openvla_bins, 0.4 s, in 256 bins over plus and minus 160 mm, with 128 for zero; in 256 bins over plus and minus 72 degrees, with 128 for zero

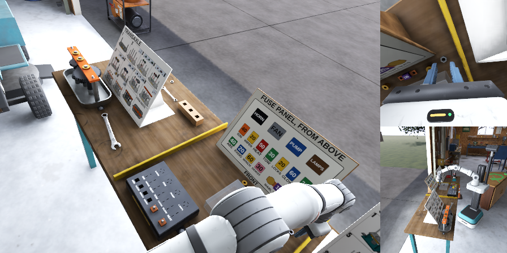R 343 333 762, -14 69 72, 27 72 -64, 30. Base. Camera 774, 13 -69 -71

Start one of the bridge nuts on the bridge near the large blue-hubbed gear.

128 131 131 128 128 128 69 128 128 128
